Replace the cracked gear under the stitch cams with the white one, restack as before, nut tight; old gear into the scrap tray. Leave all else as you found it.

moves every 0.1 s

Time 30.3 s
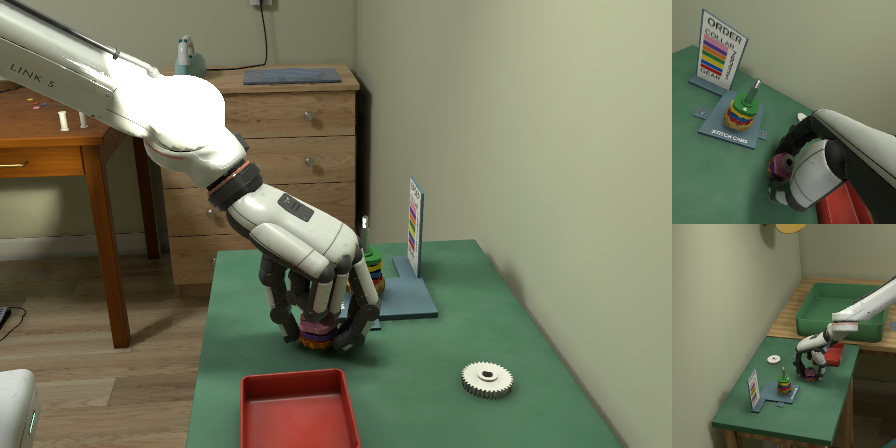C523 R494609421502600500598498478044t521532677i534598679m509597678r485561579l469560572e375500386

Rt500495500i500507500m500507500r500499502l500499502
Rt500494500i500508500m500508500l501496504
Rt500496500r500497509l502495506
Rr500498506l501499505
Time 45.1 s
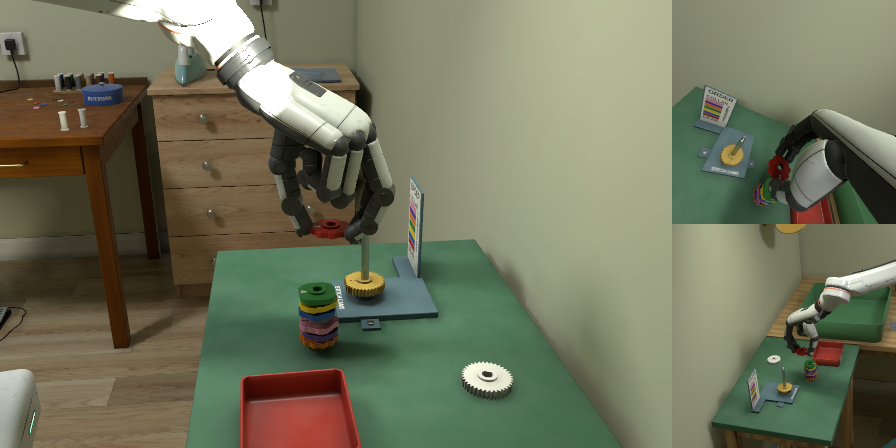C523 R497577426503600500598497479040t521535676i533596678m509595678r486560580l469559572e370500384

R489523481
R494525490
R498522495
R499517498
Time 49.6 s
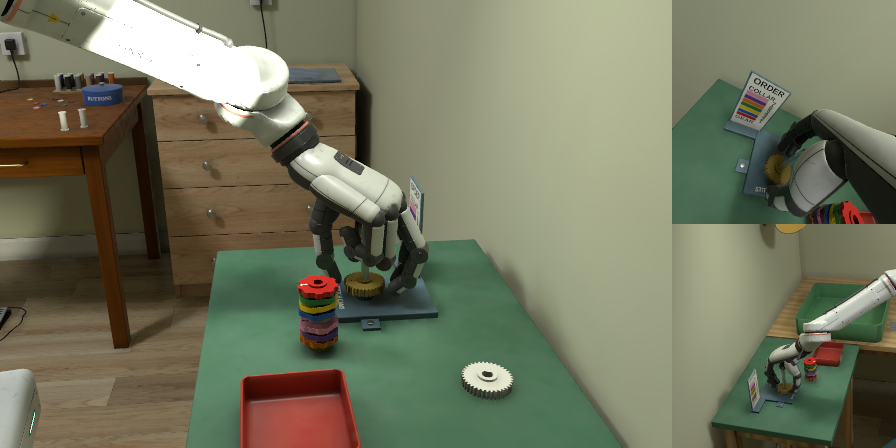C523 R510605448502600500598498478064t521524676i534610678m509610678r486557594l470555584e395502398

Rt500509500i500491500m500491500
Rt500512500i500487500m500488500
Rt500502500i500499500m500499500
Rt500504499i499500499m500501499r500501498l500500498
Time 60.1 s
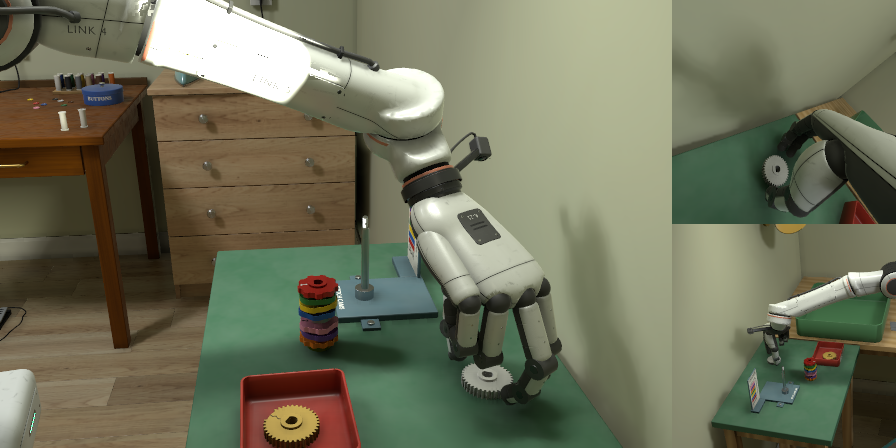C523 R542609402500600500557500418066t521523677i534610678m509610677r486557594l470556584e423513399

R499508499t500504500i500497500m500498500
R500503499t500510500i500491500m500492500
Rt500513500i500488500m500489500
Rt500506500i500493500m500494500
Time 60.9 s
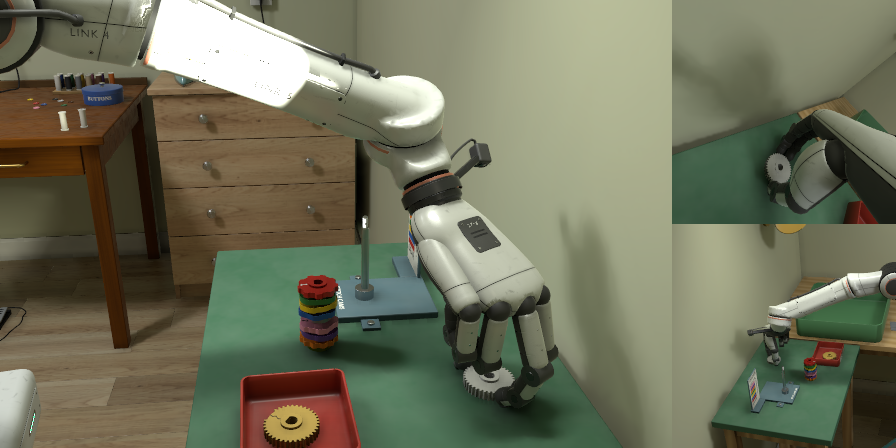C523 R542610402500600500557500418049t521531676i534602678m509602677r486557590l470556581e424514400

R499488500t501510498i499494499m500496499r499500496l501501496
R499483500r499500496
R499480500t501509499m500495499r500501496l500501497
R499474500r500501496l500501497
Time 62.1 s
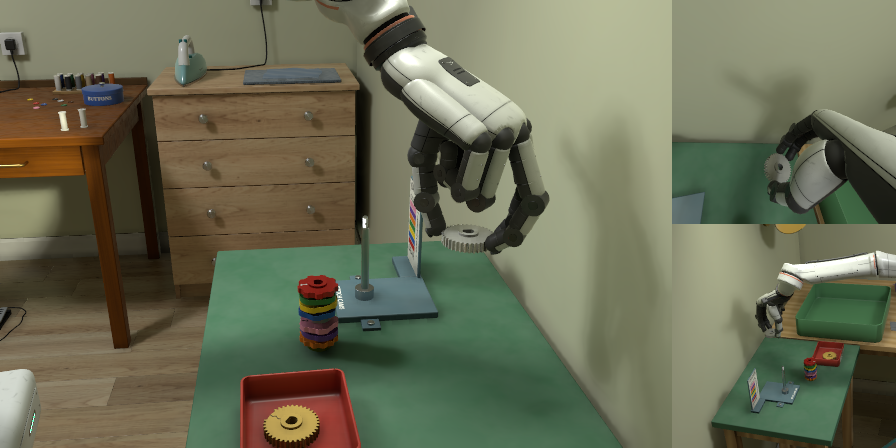C523 R535570413500600499589500455049t521531676i534602678m509601677r486560580l469560573e405504395

R484486525501470500500
R484490525501469500500
R484494525501469500500
R483497525502470500500
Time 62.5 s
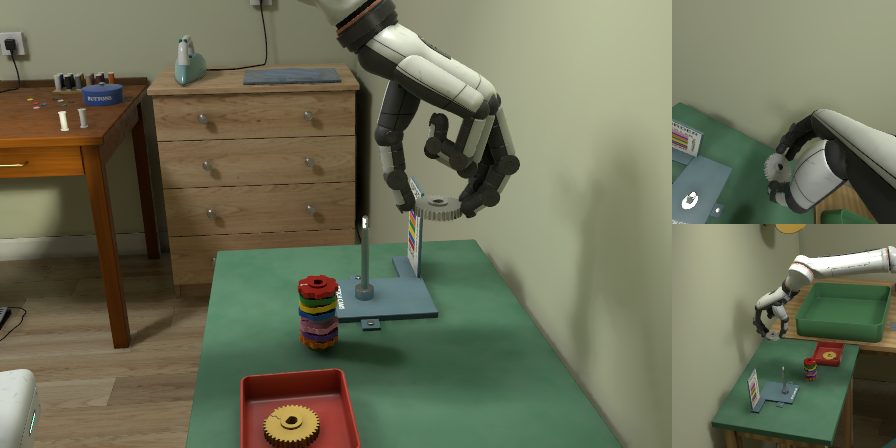C523 R528567424500600498600500499049t521531676i534602678m509601677r486561579l469560572e396502392

R483499525502470500500
R484500524502470500500
R485500524502470500500
R484500524502469501500
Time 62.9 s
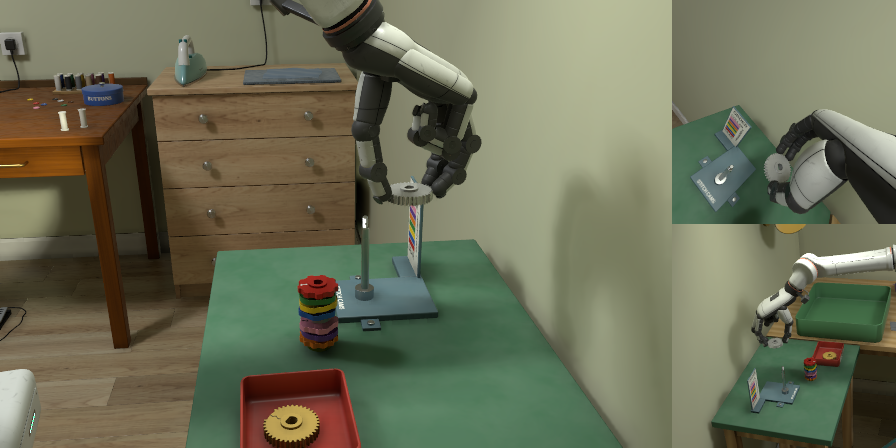C523 R521567435501600499590500544049t521531676i534602678m509601677r486561579l469560572e393501391

R484501524502469501500
R485501524502471501500
R486501523501473501500
R487501520501476501500
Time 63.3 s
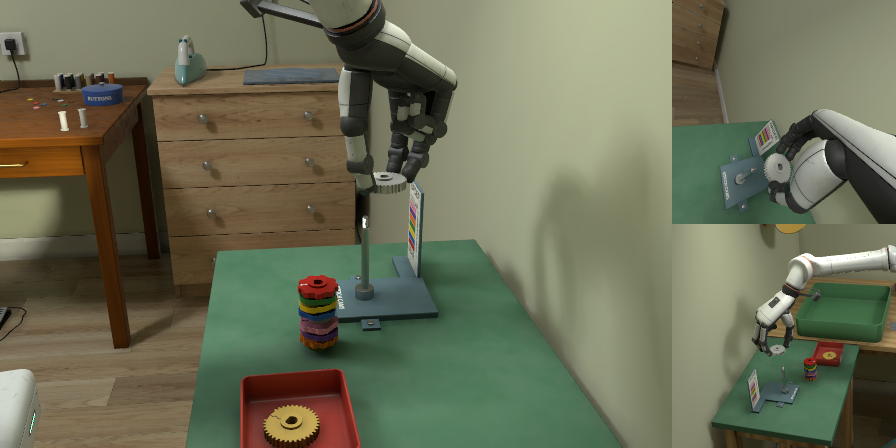C523 R515567445501600499564501577049t521531676i534602678m509601677r486561579l469560572e396502392

R489502516502480501500
R492503511502486501500
R495502506501492501500
R497501502
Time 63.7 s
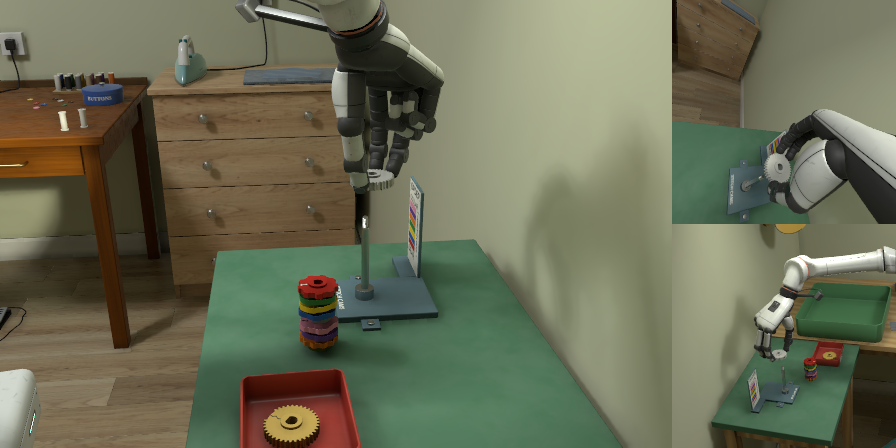C523 R512567450501600499548500588049t521531676i534602678m509601677r486561579l469560572e400503393

R499500500501499501500
R499500500
hold
hold
hold
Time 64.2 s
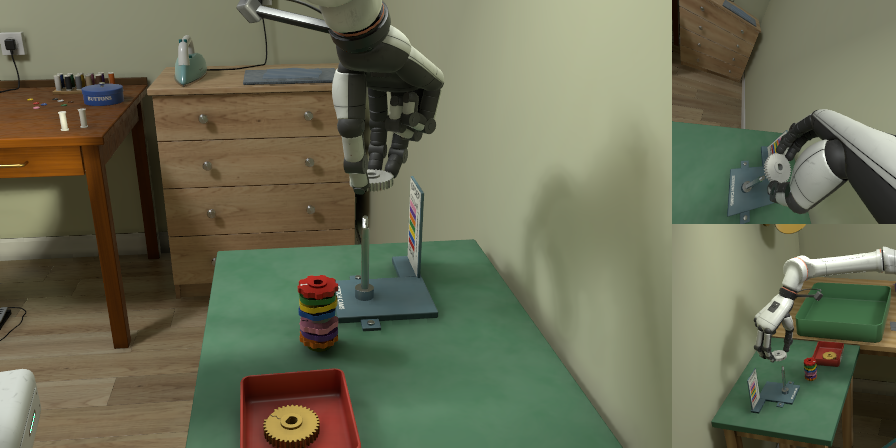C523 R512568450500600500548500588049t521531676i534602678m509601677r486561579l469560572e400503393

R497508497
R494517496500499500500
R494522496
R495522497500499500500
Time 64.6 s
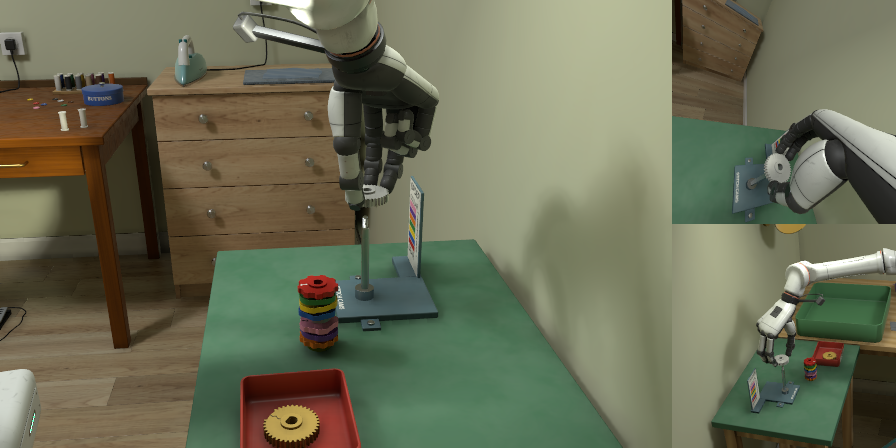C523 R510574449500600500547500588049t521531676i534602678m509601677r486561579l469560572e399503392

R497520498
R499518499
R499516499
R499516499
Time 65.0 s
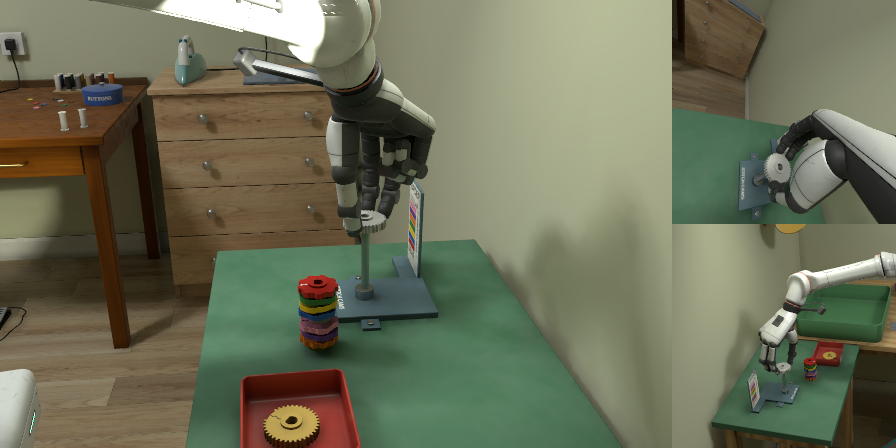C523 R510583449500600500546500589049t521531676i534602678m509601677r486561579l469560572e400503392

R499517500
R499520500
R499527500
R499532499
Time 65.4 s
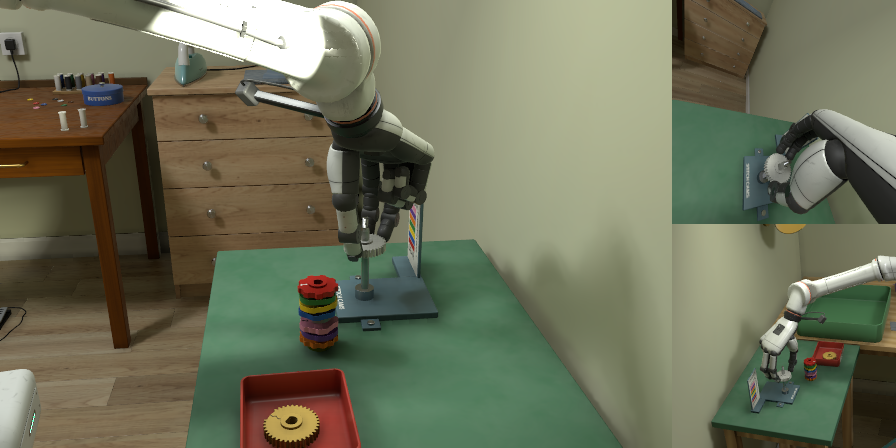C523 R510592449500600500546500589049t521531676i534602678m509601677r486561579l469560572e402503393

R499531499
R499524499
R499516499
R499510499t501507499i499496499
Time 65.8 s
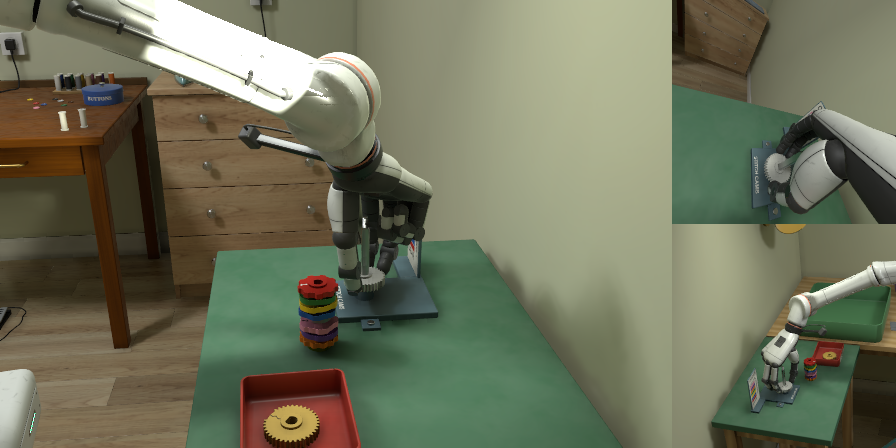C523 R510603449500600500546500589049t521531676i534602678m509601677r486561579l469560572e405504394

R499504500t500503500i500499500m500499500
Rt500499500i500501500m500501500
Rt500499500i500501500m500502500
Rt500498500i500502500m500502500
Rt500498500i500503500m500503500
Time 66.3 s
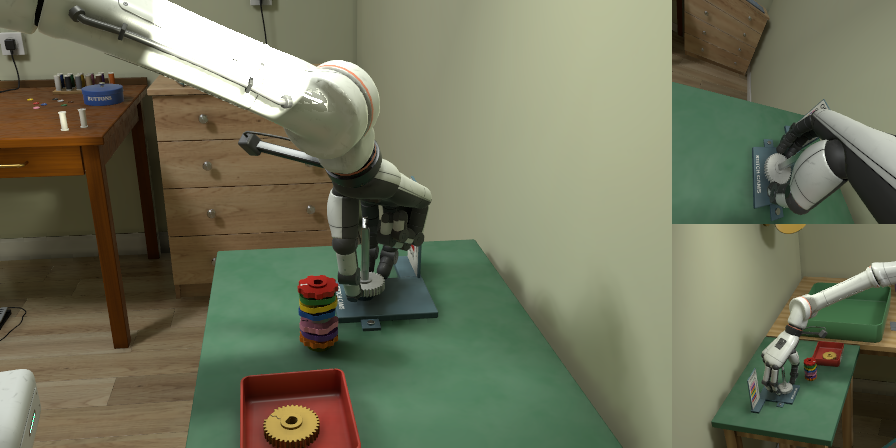C523 R509605449500600500546500589053t520529676i534604678m509603677r486561579l469560572e405504394

Rt500494500i500506500m500506500r500499502l500499502
Rt501494500l500500504
Rt501496500m500504500r500497508l500498505
Rr500498505l501497508
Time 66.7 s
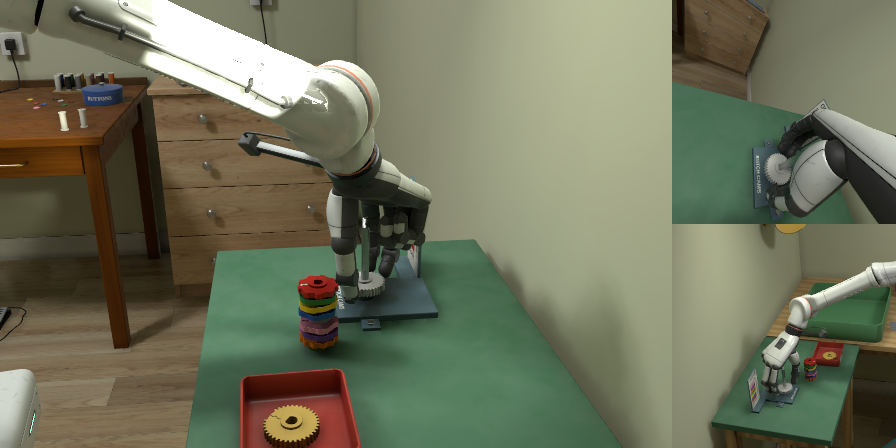C523 R509605449500600500546500589064t521523676i534609678m509609677r486559583l468559576e405504394

Rr500496506
Rr500497505l501500503
Rr500498504l501500502
Rr500500503l501500502
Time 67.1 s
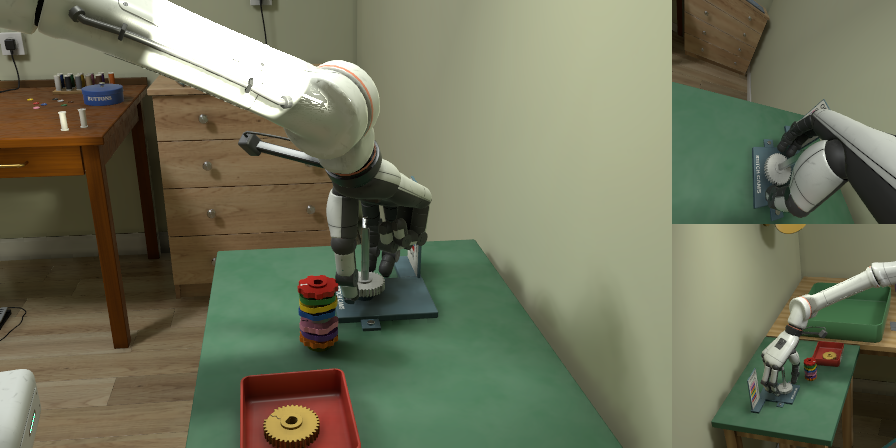C523 R510605449500600500546500589065t521523676i534609678m509610677r486555591l469557582e405504394

Rr500501502
R499498499r500501502l500499502
R499491499r500501502
R499481499
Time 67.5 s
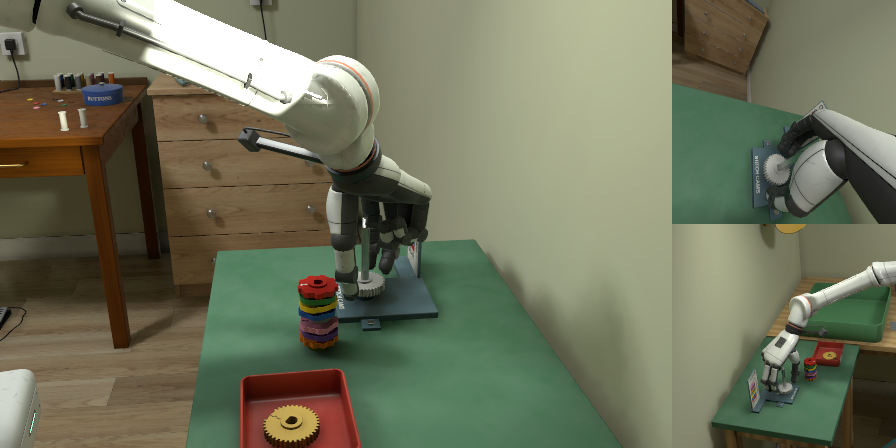C523 R510602449500600500546500589065t521523676i534609678m509610677r486556593l469555585e405504394

R499469499
R499461500
R499456500
R499458500
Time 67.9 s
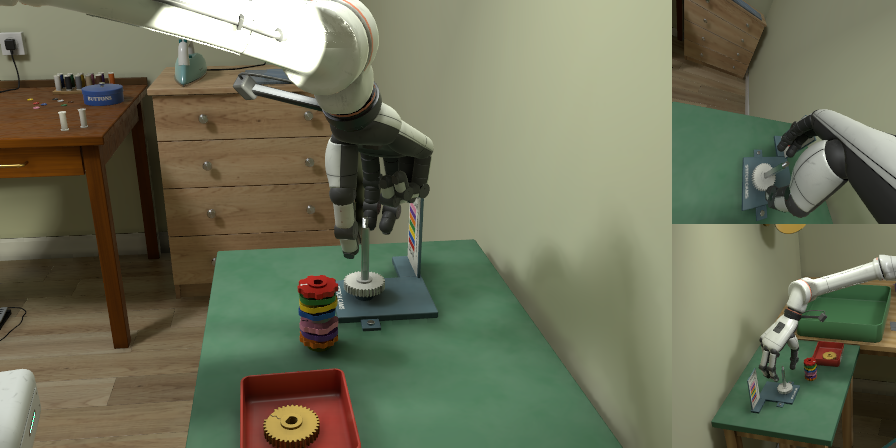C523 R509586449500600500547500589065t521523676i534609678m509610677r486557594l469555585e400503393

R500465499
R499475499
R498485496500504500500
R496491492500510500500
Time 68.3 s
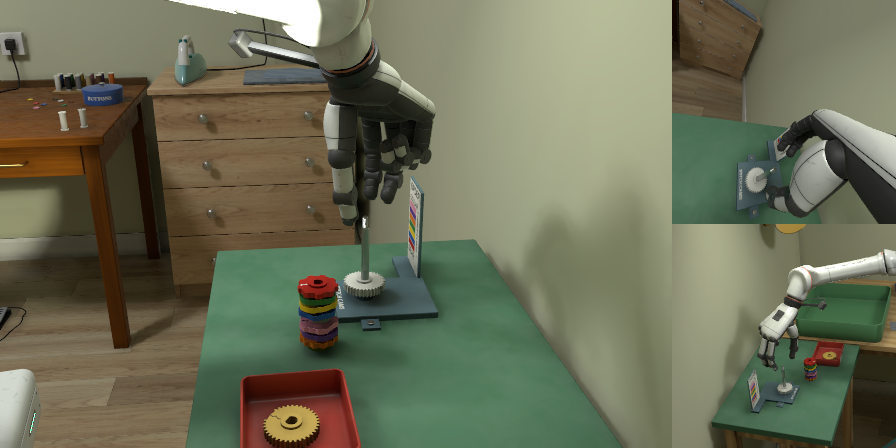C523 R509576448500600500550500586065t521523676i534609678m509610677r486557594l469555585e398502392

R492494488500516500500
R490495484500521500500t500503500i500498500m500498500
R488496480501525500500t500502500i499499500m500500501
R487497478500528499500t500506500i499497500m500498500r500501498l501500498
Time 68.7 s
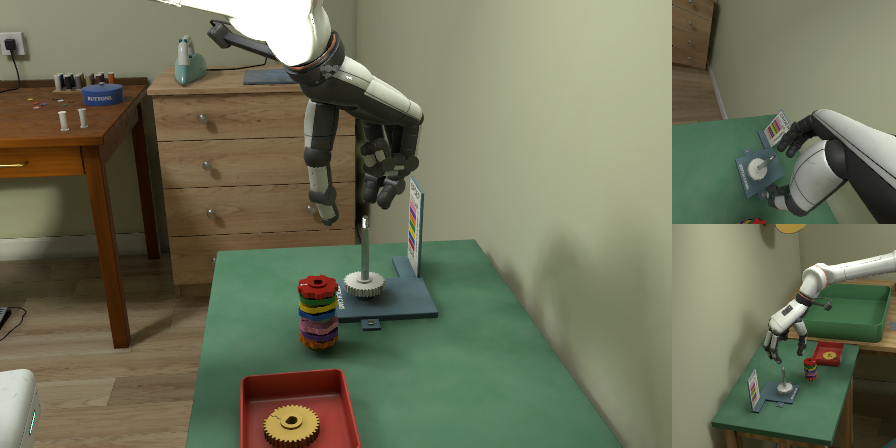C523 R505575440500600502576499565062t521525676i534608678m509609678r486557594l469555585e386500389

R487498478499529499500t500502500i500497500m500497500r500501500l501500500
R487499479499529499500t500503500i500498500m500498500r499500500l501500499
R488500479499527499500t500499500i500501500m500501500l500500501
R488501480499527499500t500504500i500499500m500499500l500500499
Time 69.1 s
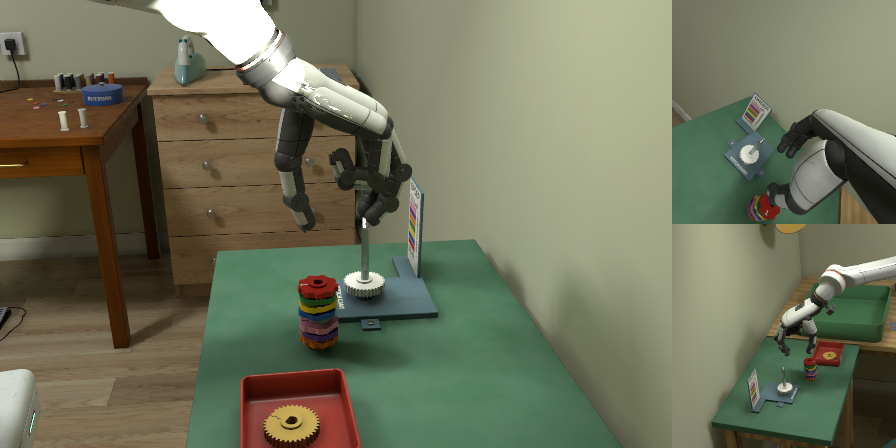C523 R500575431502600502596498527058t521528676i533607678m509608678r485557593l470555584e372500386

R488504480499527500500t500499500i500501500m500499500l500500501
R488507479499528500500t500504500i500498500m500497500r500500499l500500499
R489510481499525500500t500498500i500499500m500499500r500500501l501500500
R491514485498520500500i500499500
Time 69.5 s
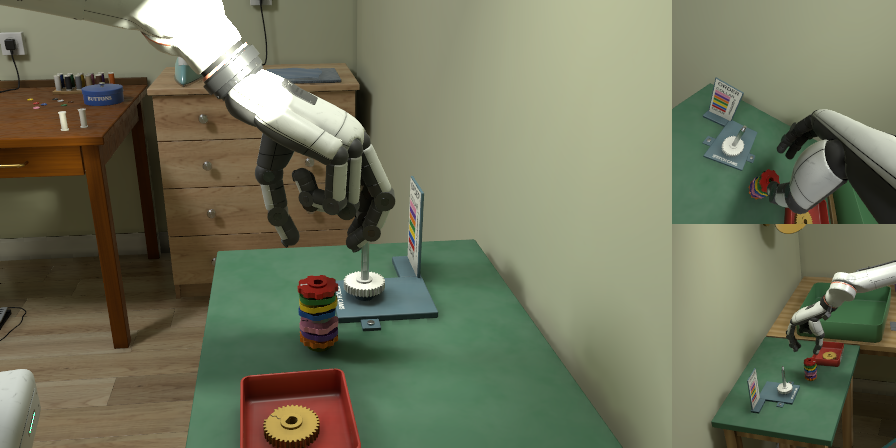C523 R495578423503600502599498488055t521529676i533605678m509605678r486557593l470555584e366501383

R494516489498514500500
R497516494498507500500
R498511498499502501500
hold
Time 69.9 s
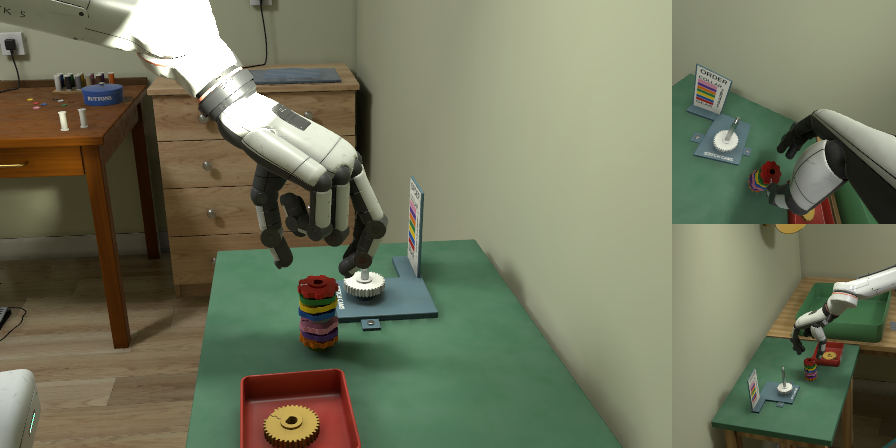C523 R494584421503600500598498478056t521527676i533605678m509605678r486557594l470555584e366501382

hold
hold
R500500499
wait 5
R500500500
hold
hold
R500506499
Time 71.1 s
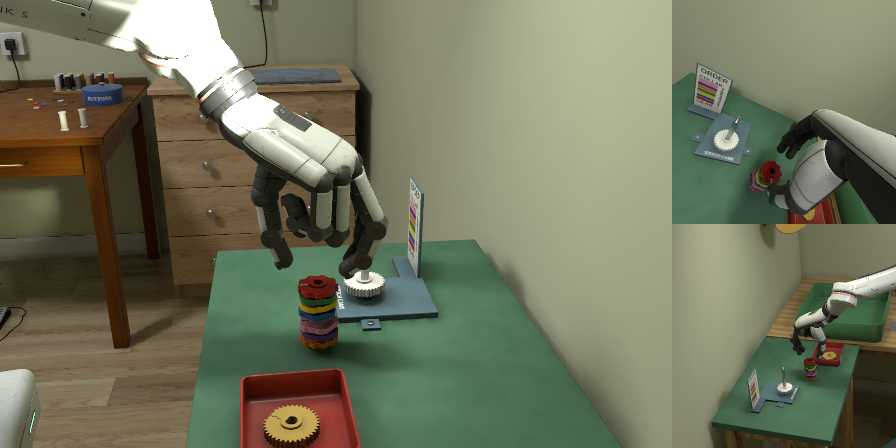C523 R494584421502600500598498479056t521527676i533605678m509605678r486557594l470555584e367501382

R501512500
R500515500
R500514500
R500511499
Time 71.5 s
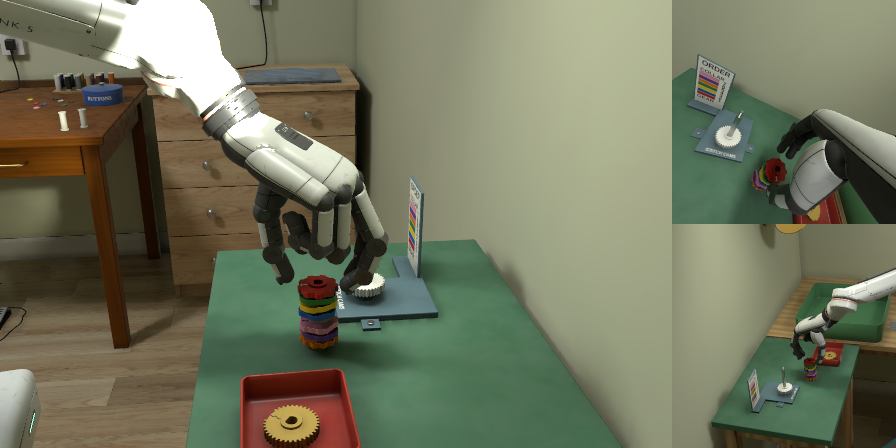C523 R495590421502600500598498479056t521527676i533605678m509605678r486557594l470555584e368500383

R500508499
hold
hold
hold
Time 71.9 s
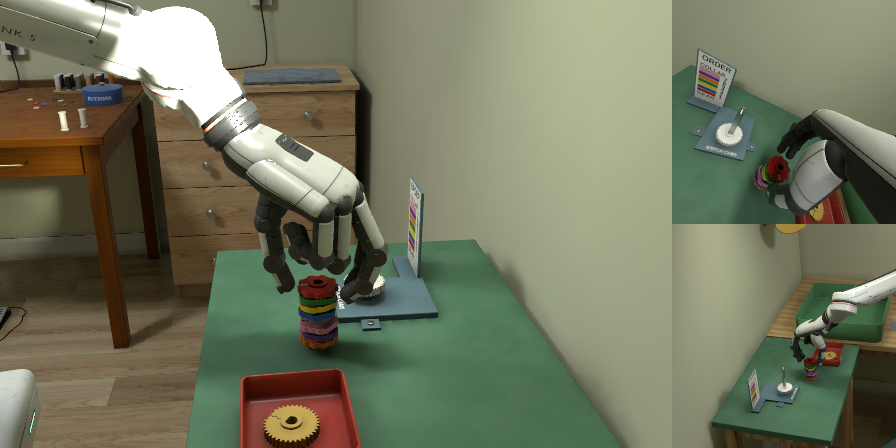C523 R495592421502600500598498479056t521527676i533605678m509605678r486557594l470555584e369500383

Rt500505500i500495500m500495500
Rt500511500i500490500m500489500
Rt500511500i500489500m500488500
Rt500501500i501500500m499500500
